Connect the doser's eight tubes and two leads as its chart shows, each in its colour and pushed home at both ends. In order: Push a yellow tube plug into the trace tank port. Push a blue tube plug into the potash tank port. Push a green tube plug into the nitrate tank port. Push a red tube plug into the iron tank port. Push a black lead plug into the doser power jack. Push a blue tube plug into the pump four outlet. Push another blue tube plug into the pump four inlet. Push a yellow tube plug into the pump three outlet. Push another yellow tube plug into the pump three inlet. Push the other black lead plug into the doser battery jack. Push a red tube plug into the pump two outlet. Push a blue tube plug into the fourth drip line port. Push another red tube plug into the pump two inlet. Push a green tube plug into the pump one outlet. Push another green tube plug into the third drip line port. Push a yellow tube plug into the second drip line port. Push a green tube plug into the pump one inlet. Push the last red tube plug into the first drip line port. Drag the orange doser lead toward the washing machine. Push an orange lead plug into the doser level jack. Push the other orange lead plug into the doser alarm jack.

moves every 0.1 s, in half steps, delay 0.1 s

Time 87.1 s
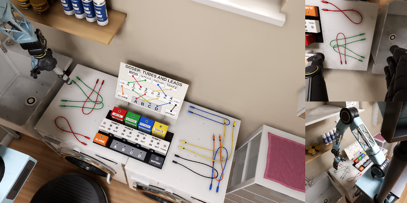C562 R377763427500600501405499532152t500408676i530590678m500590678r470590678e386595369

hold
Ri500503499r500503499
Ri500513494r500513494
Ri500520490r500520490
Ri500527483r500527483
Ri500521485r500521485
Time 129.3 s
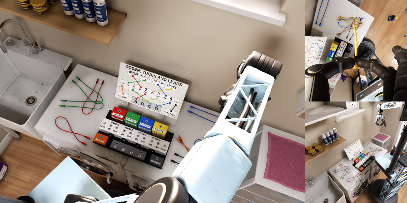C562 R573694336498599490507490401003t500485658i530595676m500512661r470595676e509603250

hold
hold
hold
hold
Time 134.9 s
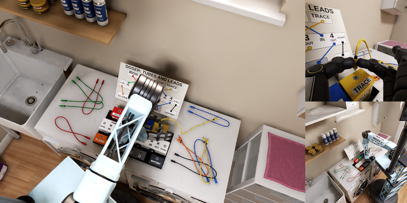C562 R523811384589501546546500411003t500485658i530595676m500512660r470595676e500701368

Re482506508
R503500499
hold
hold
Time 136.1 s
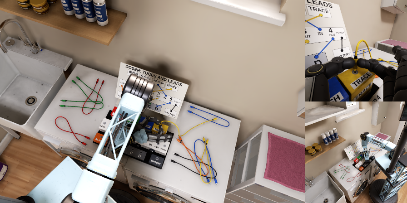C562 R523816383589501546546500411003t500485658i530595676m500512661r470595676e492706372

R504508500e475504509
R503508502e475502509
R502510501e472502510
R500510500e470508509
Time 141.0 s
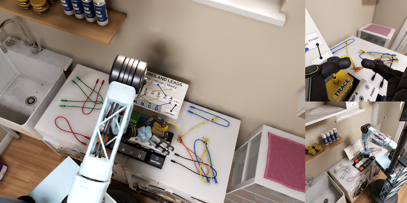C562 R536802368593535514516498401024t500476658i530625657m500523660r470624657e490664362

R619496463496534541500t500499500
R622496462498534540500
R622496465500534541500
R623498472504534541500
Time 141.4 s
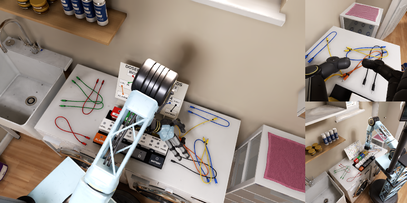C562 R558802361582556494494498400025t500475657i530625657m500523660r470624657e506651347

R627502481507534541500
R611510514508532539500
R584516556510528535500
R561522584511528534500
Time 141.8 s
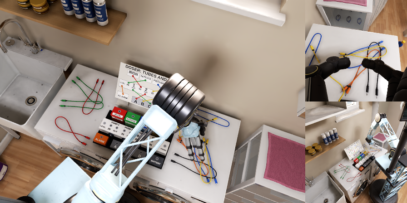C562 R582804360560577479471497404025t500475657i530625657m500523660r470624657e522645330

R552524595512528532500
R550528599515530531500
R547528597517528530500
R543528595518528529500
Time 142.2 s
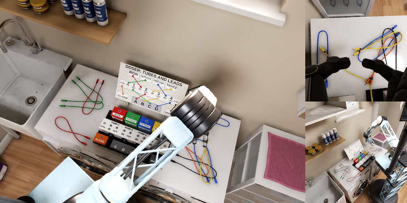C562 R593809380536590476451496413025t500475657i530625657m500523660r470624657e537658325

R537530594519528527500
R525538599522528526500
R508548601524530527500
R480568590527532526500
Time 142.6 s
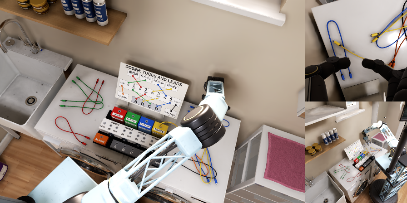C562 R599815401513598484434496425025t500475657i530625657m500523660r470624657e548681325

R457588570526534524500
R448602544518534512500
R447604525507534504500
R437588522503528499500
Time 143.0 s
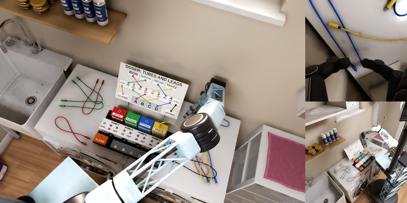C562 R592833414497600498418496443025t500475657i530625657m500523660r470624657e551702327

R433564522501520498500
R446544516501510498500
R463532509500504500500
R484518505
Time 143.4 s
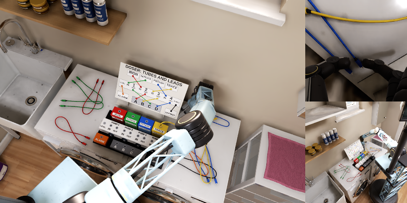C562 R580846418497600499411497454025t500475657i530625657m500523660r470624657e547708333

hold
hold
hold
R498502499500502500500
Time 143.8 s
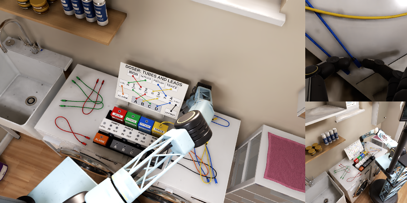C562 R579847419497600498411497454025t500475657i530625657m500523660r470624657e546710334

R495504502498508499500
R494506503494512499500
R493508505494510499500
R494510506e490508515
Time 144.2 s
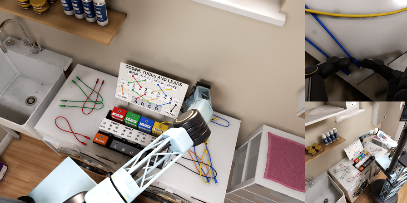C562 R578848419497600496409496459025t500475657i530625657m500523660r470624657e545711335

R497510505e489506512
R497508505e493508508
R495508504
hold
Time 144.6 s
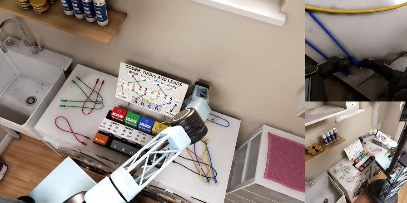C562 R577850420497600496408496460025t500475657i530625657m500523660r470624657e543713338

hold
hold
Rt500504500m500496500
Rt500505500m500495500
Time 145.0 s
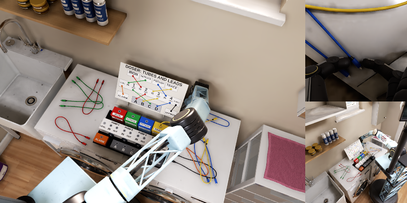C562 R577850421497600496408496460025t500475657i530625657m500523660r470624657e543713338

Rm500495500
Rt500504500m500495500
Rm500495500
Rt500499500m500495500
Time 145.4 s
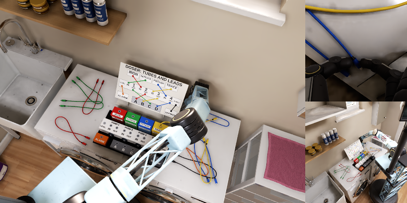C562 R577850421497600496408496460014t500480658i530625657m500517660r470624657e543713338

R500500500t500501499i500498501m500496498r500499501
Ri500496504r500496504
Rt500504499i500495504m500496498r500495505
Ri500495504m500497499r500495504
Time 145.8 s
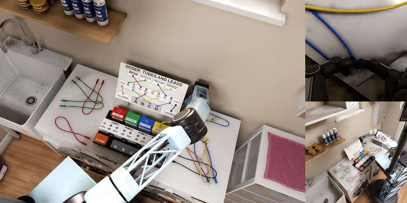C562 R577850421497600496408496460010t500480657i530623659m500514659r470623659e543713338

Ri500498502m500497499r500498501
Rt500503499m500496499r500499500
R500498500t500504498i500504497m500495498r500496503
R500494500m500494498r500495504
